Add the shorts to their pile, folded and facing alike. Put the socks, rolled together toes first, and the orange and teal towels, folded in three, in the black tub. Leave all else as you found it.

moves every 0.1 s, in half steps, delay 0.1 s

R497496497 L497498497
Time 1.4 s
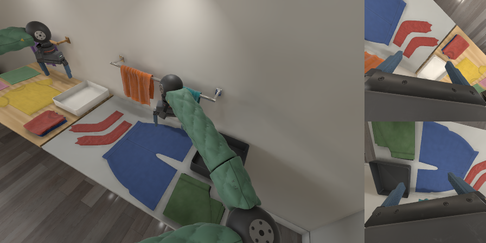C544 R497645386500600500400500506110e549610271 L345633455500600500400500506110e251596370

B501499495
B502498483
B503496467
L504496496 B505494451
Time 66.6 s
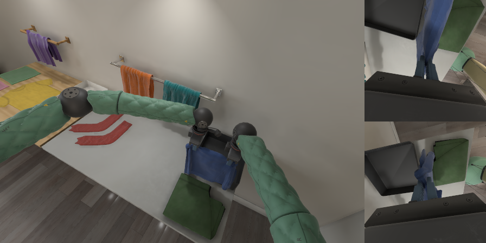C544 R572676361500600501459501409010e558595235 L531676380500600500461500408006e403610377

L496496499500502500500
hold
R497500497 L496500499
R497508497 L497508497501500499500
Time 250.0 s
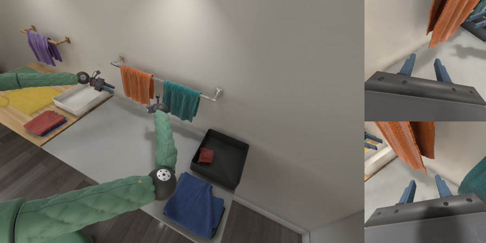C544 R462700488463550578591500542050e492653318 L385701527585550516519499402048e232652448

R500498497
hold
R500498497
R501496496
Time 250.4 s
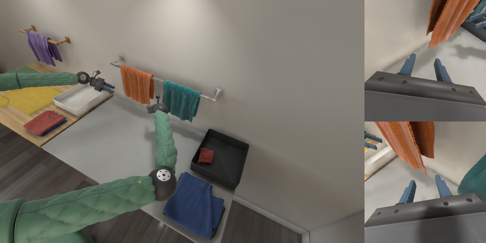C544 R462701488463550578591500542050e492653318 L385701527585550516519500402048e233652448

R501496496
hold
hold
hold
R497500503 L506496497
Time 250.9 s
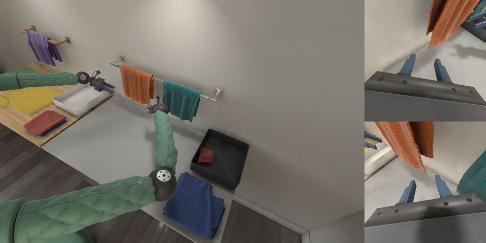C544 R462701487463550578591500542050e492653318 L385701527585550516519500402048e233652448

R494502508501500499497 L516496496
R490506515 L527496496
R488510522 L535498496501500499497
R485514528 L544500497
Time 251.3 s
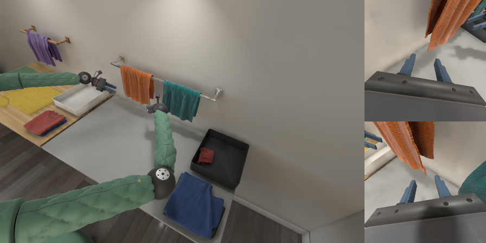C544 R461702490464550579591500542047e491654320 L389701527585550516519500402048e235652449

R484516532 L547502497
R482518534 L547502499
R481518535 L545504501
R481518535500500500497 L547508502
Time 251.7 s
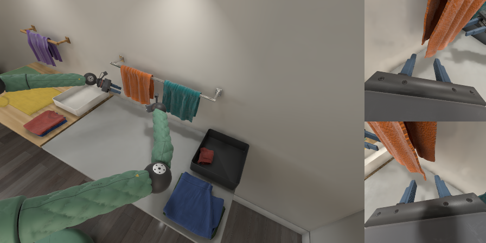C544 R458707497463550578591500542047e487657327 L398702527585550516519500402045e243653450

R481518535500500500497 L542514504
R482518531 L537518504
R484516527 L530518505
R487510521501500499500 L523512503
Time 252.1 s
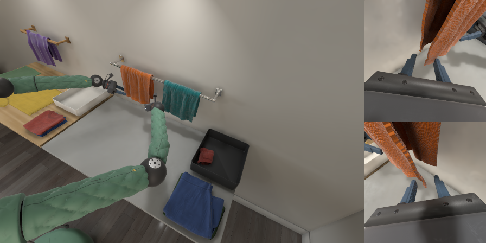C544 R455711504463550578590500543044e481661334 L407706529585550516519500402045e253656451

R491506514 L514508503
R493500507 L509502497
hold
hold
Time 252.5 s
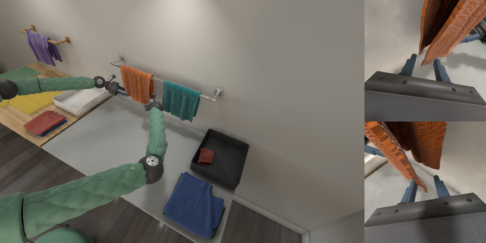C544 R453713508463550578590500543044e478663338 L410708529585549516519500402045e258658450

hold
hold
hold
R497492497
hold
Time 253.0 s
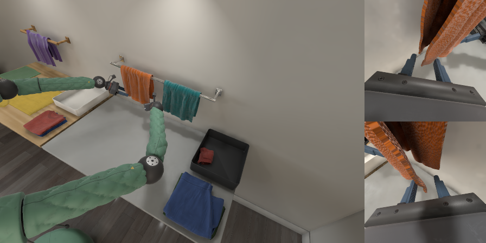C544 R453713508463550579590500543044e478663338 L410708529585550516519500402045e258658450

hold
hold
R499494499500500500481 L497496497501500501480
hold
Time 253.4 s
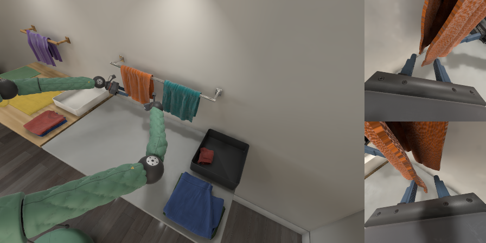C544 R453713507463550579590500543044e479662338 L410708529585550516519500402045e258658450

L499494499
hold
hold
hold
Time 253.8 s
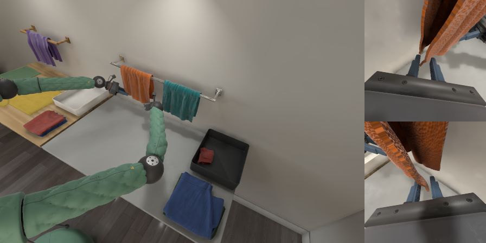C544 R453713508463550578590500543025e478662338 L410708530585550517519500402025e258658451

hold
hold
hold
hold
hold
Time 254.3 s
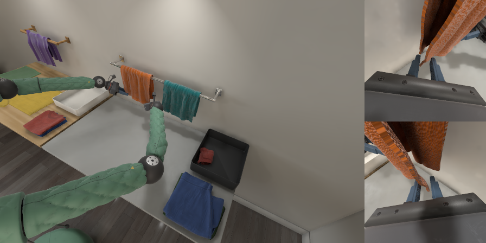C544 R453713508463550578590500543025e478662338 L410708530585550517519500402025e258658451

hold
hold
hold
hold
hold
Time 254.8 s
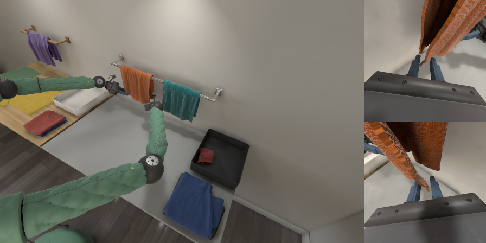C544 R453713508463550578590500543025e478662338 L410708530585550517519500402025e258658451

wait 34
R499496499500500500475 L500496497500498500490
L500496497500498500490
L499494496500500500490
R499494496 L497494497500500500492
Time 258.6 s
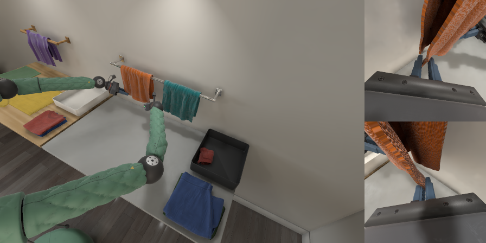C544 R453713508463550578590500543003e478662338 L410709529585550517520500402015e258657451

L499494499501500499492
hold
L500496497500500500495
hold
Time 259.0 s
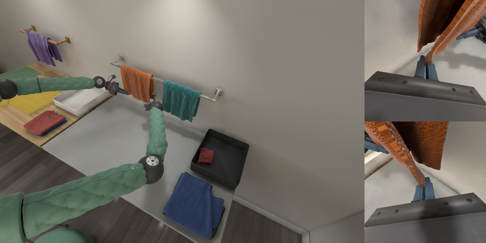C544 R453713507463550578590500543003e478662338 L410708530585549517519500402003e258658450

hold
hold
hold
L497494497
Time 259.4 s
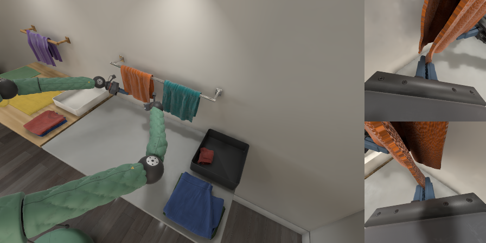C544 R453713507463550578590500543003e478662338 L410708530585550517519500402003e258658451

hold
hold
hold
hold
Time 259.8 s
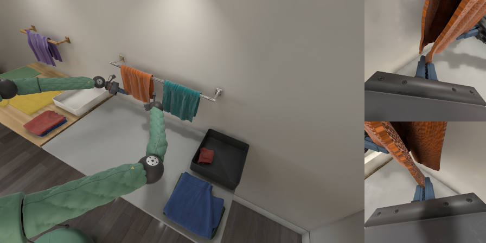C544 R453713507463550578590500543003e478662338 L410708529585550517519500402003e258658451

hold
hold
hold
R495492489 L493492487499500501500
R491490479496500501500 L488492479497500503500e510498502
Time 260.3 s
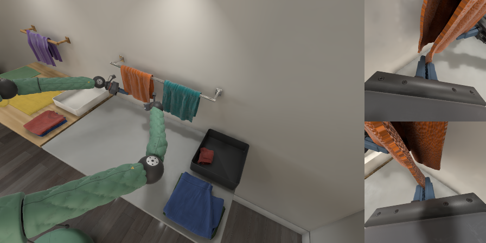C544 R453713507463550578590500543003e478662338 L410708529585550517519500402003e258658451

R485484464493500504500 L479488467494500503500e493488501
R475480454491500505500 L475486454493500504500e490486504
R474476442490500504500 L469484444490500507500e476482501
R470472437489500505500 L467480440487502507500e476480501
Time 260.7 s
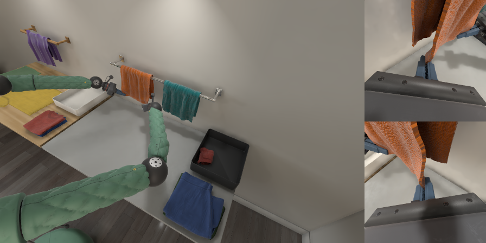C544 R450710500462552576591504542003e483658334 L406707522584553515520496402003e252652451

R472470436487500507500 L464478440487502507500
R470468437484500507500 L467476440487500507500
R471466439484500507500 L466476441487500507500
R473466440487500507500e515470480 L467472443486500508500
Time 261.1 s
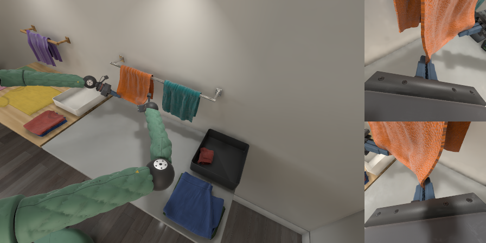C544 R444705487460558571590512541003e489649326 L399703510581557510520489403003e242643452

R473466443487500507500 L469470444487502507500
R473460443487500507500 L469470444487502507500
R474460444483498508500 L470468446483500508500
R474456444481498510500 L471462447481500510500
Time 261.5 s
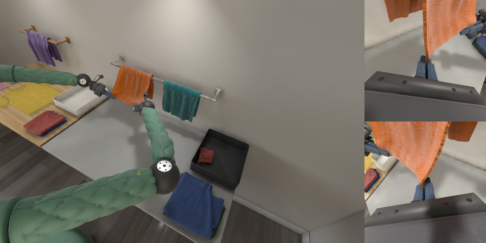C544 R439698476458562566590520539003e494640319 L392698499578562504520481404003e234636451

R476450449480500511500 L473454451480500511500
R477448450480500511500 L473448451479500509500
R477444453480500511500 L473442454479500509500e494472500
R478442451480500511500e501476499 L474442456480502511500
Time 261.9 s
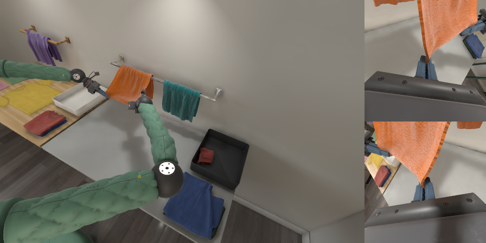C544 R434688465453567557588531536003e497633314 L387689489574567495523468408003e228629450

R478438451479500509500e501470499 L474438453480502511500
R478442451480498511500e501472501 L473440454480500511500
R478450451480500511500e500484500 L471448453480500511500e504498501
R477450450480500511500 L473446454480500511500e496488499
